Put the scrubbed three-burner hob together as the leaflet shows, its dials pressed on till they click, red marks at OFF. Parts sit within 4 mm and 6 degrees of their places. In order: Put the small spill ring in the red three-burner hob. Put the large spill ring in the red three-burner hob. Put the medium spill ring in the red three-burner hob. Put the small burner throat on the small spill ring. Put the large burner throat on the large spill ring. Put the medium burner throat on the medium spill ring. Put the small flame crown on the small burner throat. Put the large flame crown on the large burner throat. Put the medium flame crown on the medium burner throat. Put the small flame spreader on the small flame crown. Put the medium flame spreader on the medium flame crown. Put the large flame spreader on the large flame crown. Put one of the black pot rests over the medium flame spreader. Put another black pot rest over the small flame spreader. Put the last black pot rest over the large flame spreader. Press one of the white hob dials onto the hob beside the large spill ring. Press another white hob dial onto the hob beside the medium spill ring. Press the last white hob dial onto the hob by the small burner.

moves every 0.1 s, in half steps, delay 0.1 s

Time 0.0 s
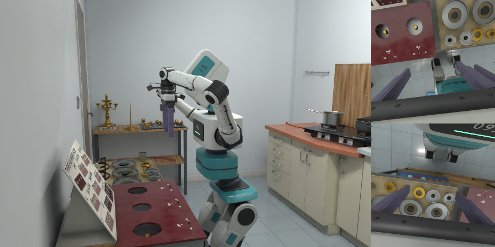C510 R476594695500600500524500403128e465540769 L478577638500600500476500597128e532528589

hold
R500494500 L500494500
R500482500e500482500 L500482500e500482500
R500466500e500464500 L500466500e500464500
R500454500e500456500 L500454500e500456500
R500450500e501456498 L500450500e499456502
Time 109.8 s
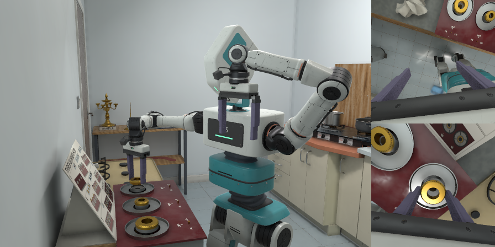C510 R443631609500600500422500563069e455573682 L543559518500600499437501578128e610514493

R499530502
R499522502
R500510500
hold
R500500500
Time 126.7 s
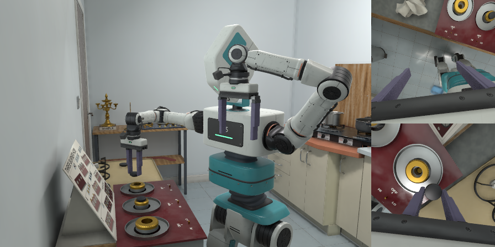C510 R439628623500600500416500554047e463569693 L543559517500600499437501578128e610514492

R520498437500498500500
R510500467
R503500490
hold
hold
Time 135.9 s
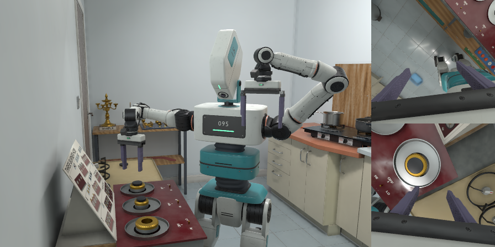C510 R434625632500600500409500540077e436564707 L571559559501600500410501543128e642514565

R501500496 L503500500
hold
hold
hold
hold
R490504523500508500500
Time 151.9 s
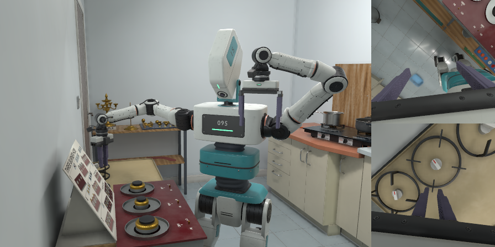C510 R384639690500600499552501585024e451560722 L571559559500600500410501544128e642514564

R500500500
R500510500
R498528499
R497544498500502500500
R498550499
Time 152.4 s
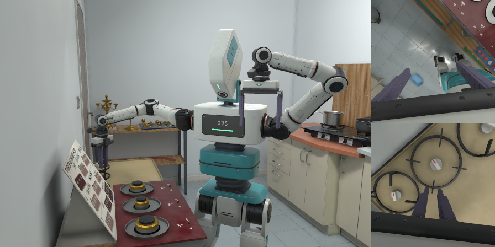C510 R383643690500600500552500585024e450561721 L571559559500600500410500544128e642514564

R500546500
R502536501
R500522500
R500510500
hold
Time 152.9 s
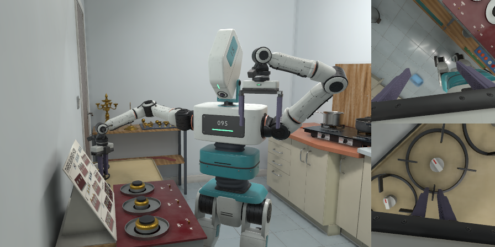C510 R383652690500600500553500585024e448561720 L571559559500600500410501544128e642514564

hold
R500498500500500500476
hold
hold
hold
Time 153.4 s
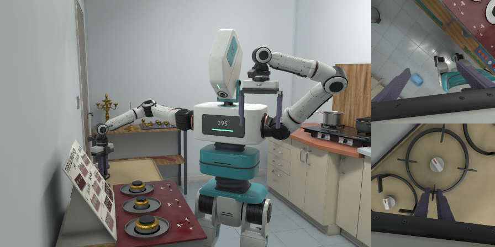C510 R383653690500600500553500585007e448561720 L571559559500600500410501544128e642514564

hold
hold
R500490500
R500470500
R500452500e510498507
R500446500502500501500e510498507
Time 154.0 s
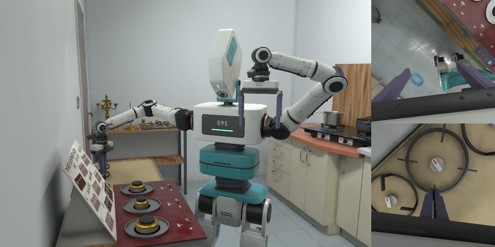C510 R383647690501600499553500585004e449561721 L571559559501600500410501544128e642514564

R498458499
hold
R499496502
hold
R500498500
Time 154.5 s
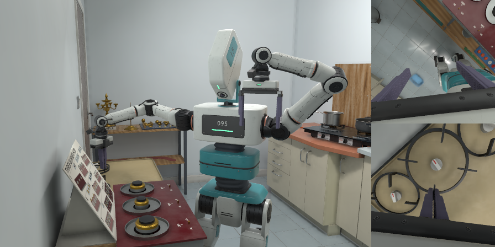C510 R383642690501600500553500585004e450560721 L571558559501600500410501544128e642514564

R507490490
R521476476
R538464456
R554460436
R563464425e510498507
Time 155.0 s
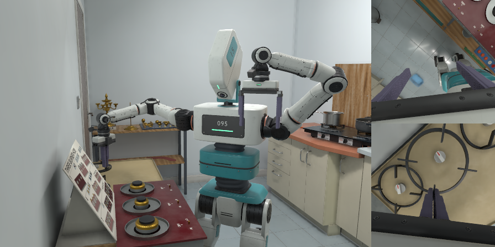C510 R389636683500600500553500585004e452559722 L571558559501600500410501544128e642514564

R566472420
R566478417
R569480417500498500500
R569480417
R568480418e473510479
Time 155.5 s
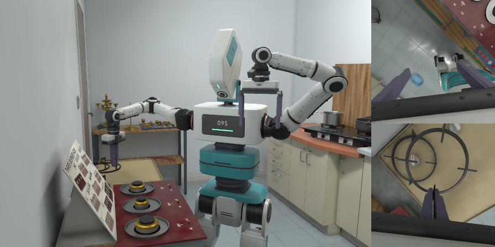C510 R408630660499600501552500585004e451557722 L571559559501600500410501544128e642514564

R568482418e465518473
R569482417
R569482417
R569482417
R568484418
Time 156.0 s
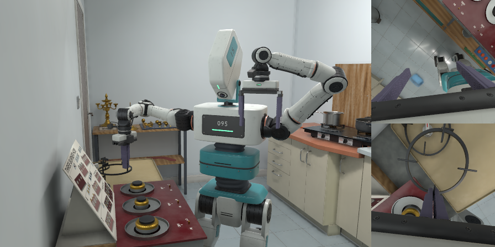C510 R426625638500600501553500585004e441560713 L571558559501600500410501544128e642514564

R568488418
R569490417
R569492417
R569496417
R569500417
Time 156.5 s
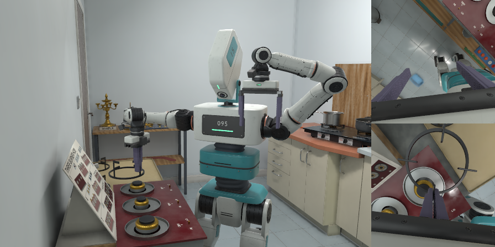C510 R447622613500600501552500585004e423570682 L571559559501600500410501544128e642514564

R563502425e478522387
R551500440
R532498461
R513500483
hold
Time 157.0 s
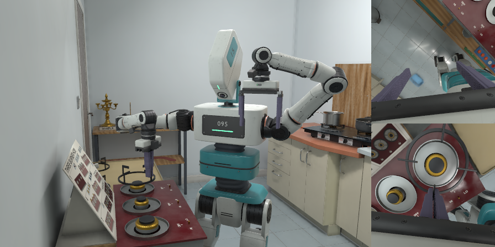C510 R459623599500600500552500585004e420574661 L571559559501600500410501544128e641515564

hold
hold
R500522503
R500546503
R499554502
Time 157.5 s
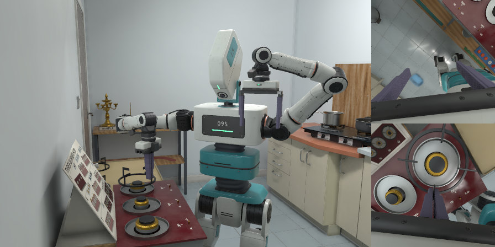C510 R459626599500600500552500585004e420575662 L571559559500600500410501544128e642515564

R499548502
R500534500
R500522500
R500510500
hold
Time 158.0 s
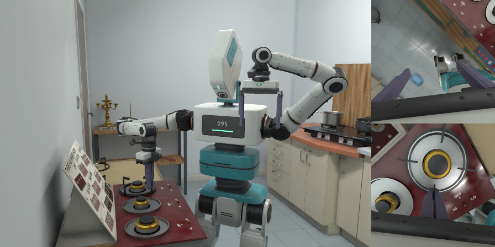C510 R459637599500600500552500585004e421578664 L571559559500600500410501544128e642515564

hold
R499502502500500500518
hold
hold
hold
hold
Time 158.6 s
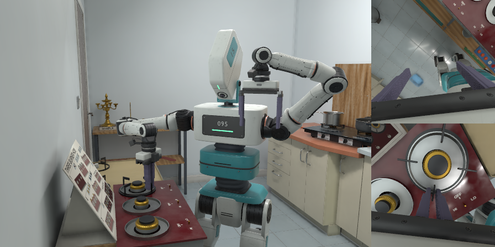C510 R459637600500600500552500585022e421578664 L571559559500600500410501544128e642515564

hold
R501486498
R501460498
R499444502
R496440509500500500503
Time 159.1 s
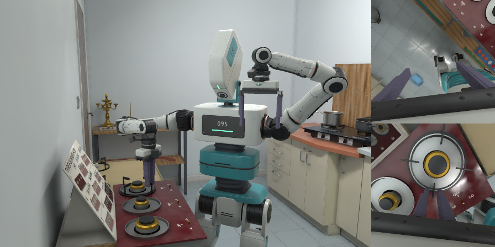C510 R459631600500600500552500585022e421577663 L571559559500600500410501544128e641515564

R482450527
R463470555
R452488576
R446500587
R444508590
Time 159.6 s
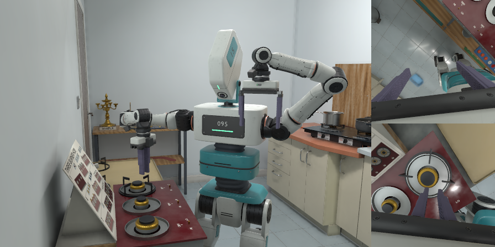C510 R450622613500600499552500585025e422571678 L571559559500600500410500544128e641515564

R444512590
R444512590
R442512592e572468593
R441512591e574476581
R442512589e572480567
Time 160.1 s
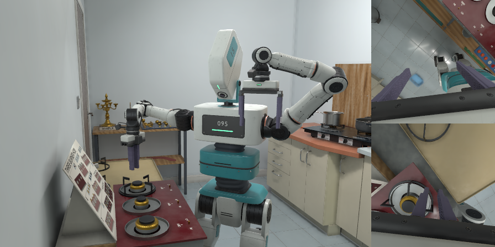C510 R434625638501600500552500585025e439561711 L571558559500600500410500544128e642515564

R444512590e569482558
R442512589e562484545
R441512591e555490537
R442512592e545496527
R444512590e537498521
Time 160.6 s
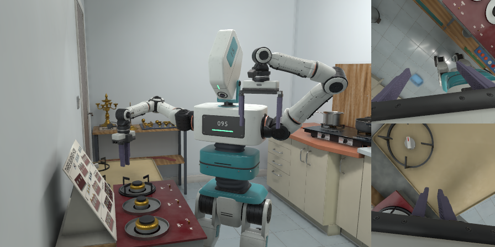C510 R418629663501600499552500585025e457556725 L571559559500600500410500544128e642515564

R442512589e529502517
R442512589
R442512592
R444512590
R442512589e496510499
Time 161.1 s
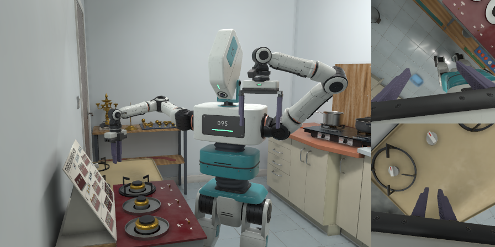C510 R403632688501600499552500585025e464556729 L571559559500600500410500544128e642514564

R442512589e490516497
R442512589
R442512589
R440510588
R440512588
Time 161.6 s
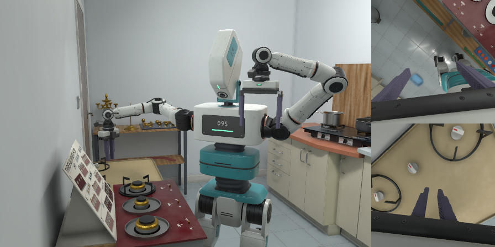C510 R387636713501600499552500585025e460559728 L571559559500600500410500544128e642515564

R440512588e453524472
R446512580
R456510564
R471504541
R486500515
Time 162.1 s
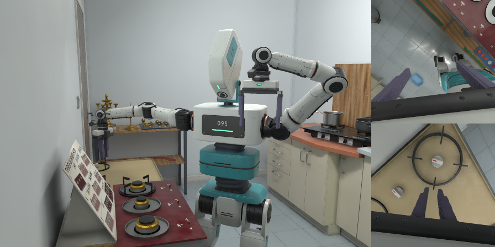C510 R374639734501600499552501585025e447564719 L571558559500600500410500544128e642515564

R494500501
hold
hold
hold
hold
R498500499
